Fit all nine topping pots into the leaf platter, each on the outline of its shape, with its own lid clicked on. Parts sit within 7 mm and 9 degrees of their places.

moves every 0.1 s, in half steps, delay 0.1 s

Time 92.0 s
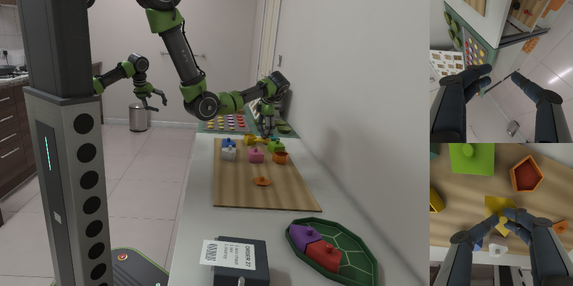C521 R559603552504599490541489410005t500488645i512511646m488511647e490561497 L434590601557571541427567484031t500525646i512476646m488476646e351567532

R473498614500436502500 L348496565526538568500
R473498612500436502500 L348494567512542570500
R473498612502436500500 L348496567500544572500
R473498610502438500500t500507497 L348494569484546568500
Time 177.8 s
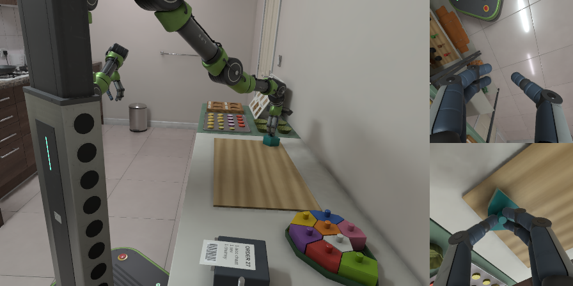C521 R578614594495599491453490413006t500487645i512510646m488509647e510535527 L373589628509599496412510547031t500525646i512476646m488476646e369570546

R498492498t500508497
R498480498i500493497
R498456488m500494497
R500426470500502500500
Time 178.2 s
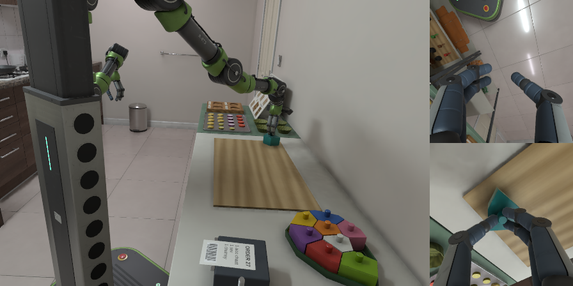C521 R578612594495599491453490413006t500487645i512510646m488509647e510536526 L373589628509599496412510547031t500525646i512476646m488476646e369570546

R504404438500508500500t500508497m500493497
R509398400500512500500
R511416366498516500500
R513446346498520502500
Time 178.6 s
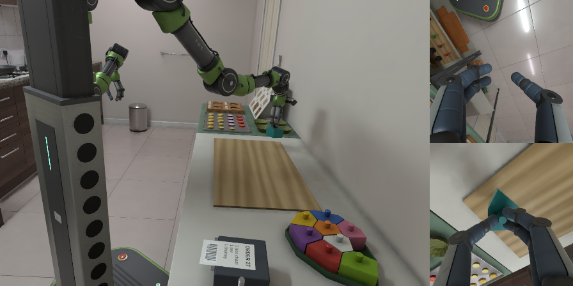C521 R580597580495600492448490415005t500487645i512510646m488509646e505546516 L373589628509599496412510547031t500525646i512476646m488476646e369570546

R515472336498522502500
R515488332498522502500
R515496332498522502500
R515498332498520500500
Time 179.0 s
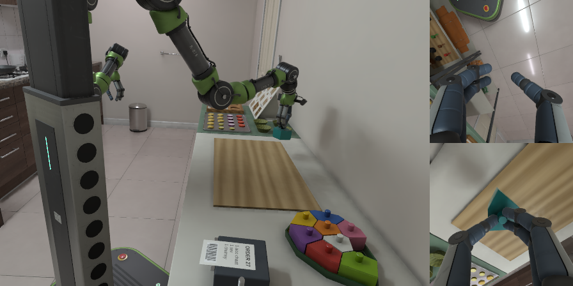C521 R582593553494599492438490422005t500487645i512510646m488509646e501554502 L373589628509599496412510547031t500525646i512476646m488476646e369570546

R515498332498520500500
R515498332498522500500
R515498332498522500500
R515498334498522500500
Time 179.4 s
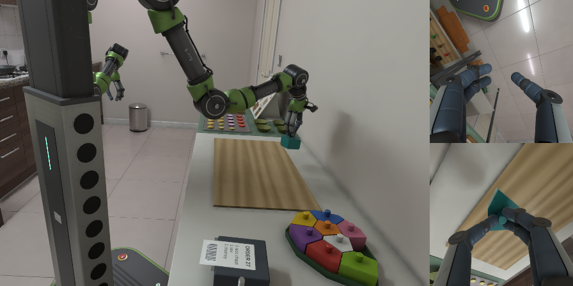C521 R585593529493599492430490429005t500487645i512510646m488509646e498558494 L373589628509599496412510547031t500525646i512476646m488476646e369570546

R515498334498520500500
R515498334498520500500
R515498334498520500500
R515498334498522500500
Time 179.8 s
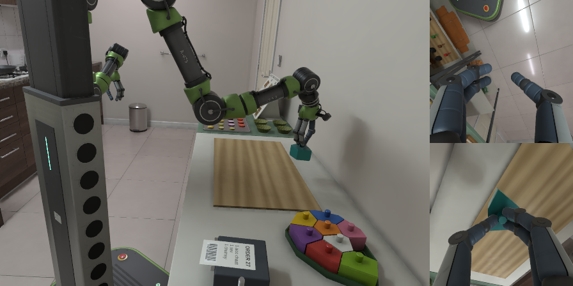C521 R588593498492599493421489440005t500487645i512510646m488509646e496561482 L373589628509599496412510547031t500525645i512476646m488476646e369570546

R515498334498522500500
R513496334498522500500
R513496334498520500500
R513496334498520500500
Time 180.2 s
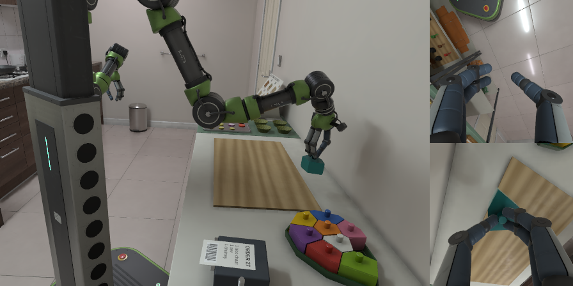C521 R591593470491599494414489450005t500487645i512510646m488509646e498560473 L373589628509599496412510547031t500525646i512476646m488476646e369570546

R515496334498522500500
R513498334498522500500
R515496334498522500500
R513496334498520500500
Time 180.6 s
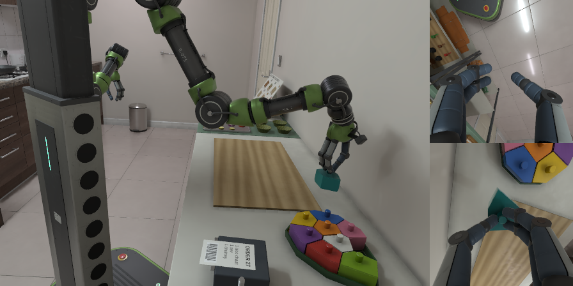C521 R594593443490599495409488461005t500487645i512510646m488509646e503556463 L373589628509599496412510547031t500525646i512476646m488476646e369570546

R513496334498520500500
R513496334498520498500
R513496336498522498500
R513496340498520498500
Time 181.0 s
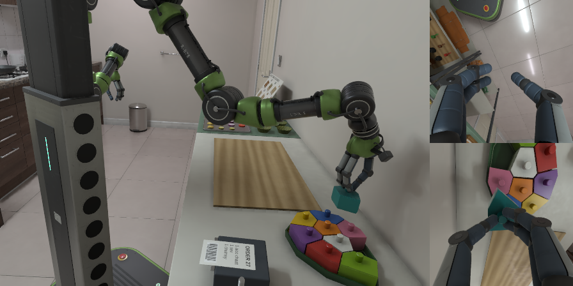C521 R596593415489599495405488472005t500487645i512510646m488509646e509549451 L373589628509599496412510547031t500525646i512476646m488476646e369570546

R511498358498518500500
R507500386498514500500
R504512424498510500500
R500530460
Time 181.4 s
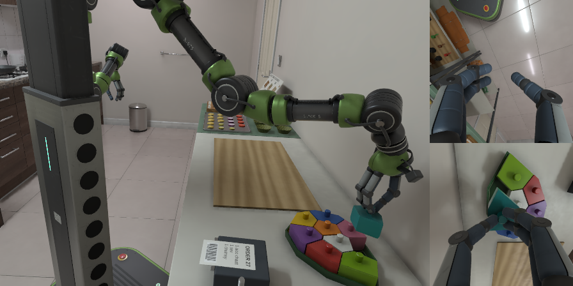C521 R598594394488599496403488481005t500487645i512510646m488509646e515539440 L373589628509599496412510547031t500525645i512476646m488476646e369570546

R498538484
R498534496m500494498
R498522500
R498512500
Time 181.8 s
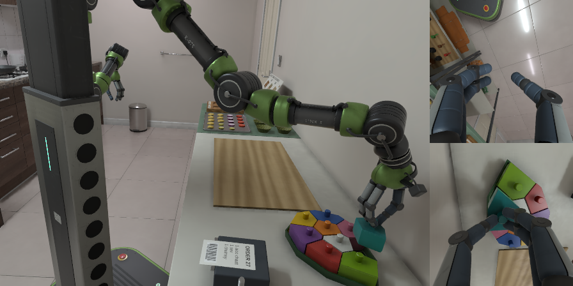C521 R598600392488599496402488482005t500487645i512510646m488509646e515537439 L373589628509599496412510547031t500525646i512476646m488476646e369570546

R498504500500500498500
hold
hold
hold
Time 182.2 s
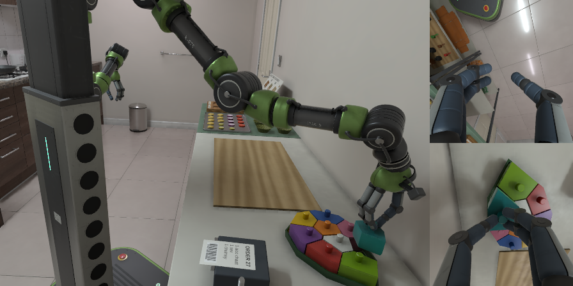C521 R599601392489599496402488482005t500487645i512510646m488509646e515538439 L373589628509599496412510547031t500525645i512476646m488476646e369570546

hold
hold
R498496502
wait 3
R496508502500504500500
R494518502502508498500
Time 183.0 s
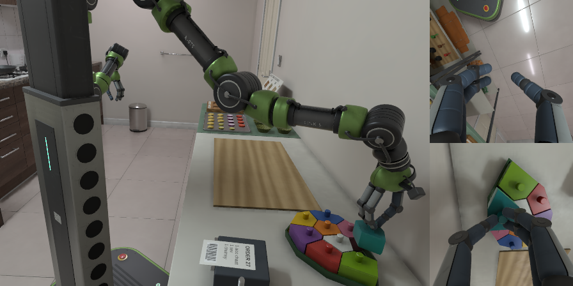C521 R599601393489599496402488482005t500487645i512510646m488509646e515538439 L373589628509599496412510547031t500525645i512476646m488476646e369570546

R494528502
R496534500
R498540500
R498544500
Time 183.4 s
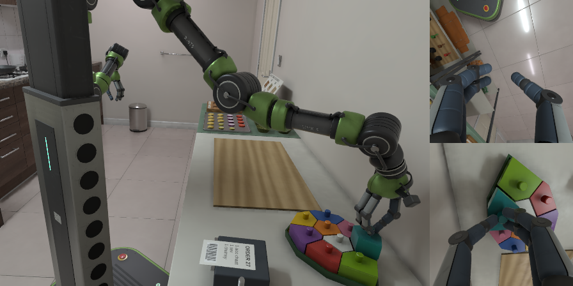C521 R598607393489599497402489485005t500487645i512510646m488509646e515538439 L373589628509599496412510547031t500525645i512476646m488476646e369570546

R498542500
R496538500
R496526500
R496518500
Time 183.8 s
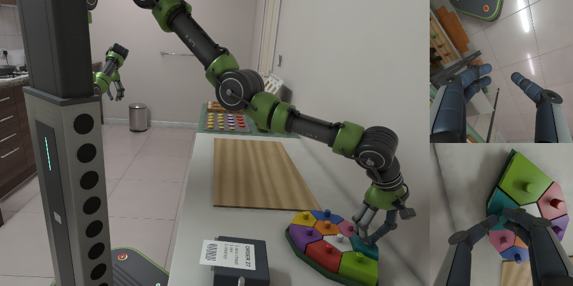C521 R598614393489599497402489485005t500487645i512510646m488509647e517536438 L373589628509599496412510547031t500525646i512476646m488476646e369570546

hold
hold
hold
hold
R498502500t500504499i500496499m500497499
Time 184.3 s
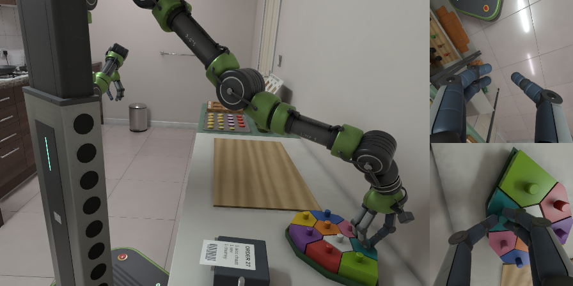C521 R598615393489599497402489485005t500487645i512510646m488509646e517535438 L373589628509599496412510547031t500525646i512476646m488476646e369570546

R498504500t500499500i500499500m500500501
Rt500498500i500502500m500502500
Rt500497500i500503500m500503500
R498494500t500496500i500504500m500504500
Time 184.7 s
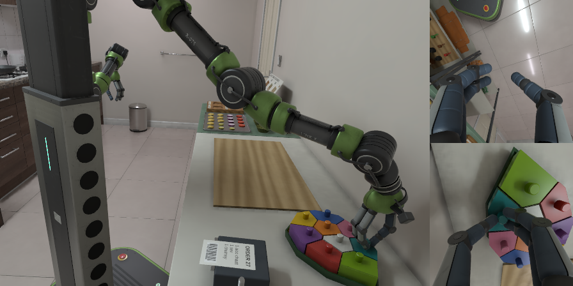C521 R598616393489599497402489485009t500485645i512512647m488511647e517535437 L373589628509599496412510547031t500525645i512476646m488476646e369570546

R496476504t500492500i500509500m500511500
R488442516t500490501i500512500m500512500
R476414536t500493501i500509500
R458398568i500505500m500505500
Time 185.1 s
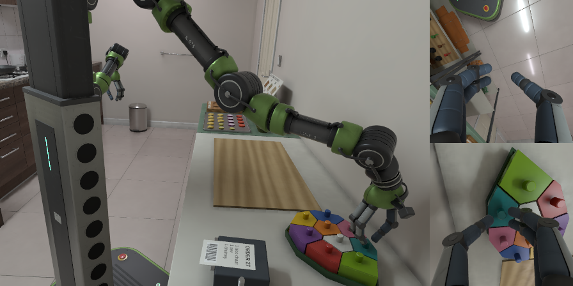C521 R598609395490599497402489485029t500476645i512522647m488522647e513541441 L373589628509599496412510547031t500525646i512476646m488476646e369570546

R440398598t500499500
R425422624
R417450638502498502500
R413476644
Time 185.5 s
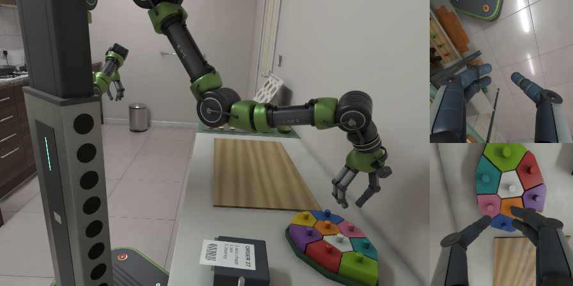C521 R587595413490599496402490485031t500475646i512524647m488524647e501555453 L373589628509599496412510547031t500525646i512476646m488476646e369570546

R411488646
R411496648
R411498648
R411500648
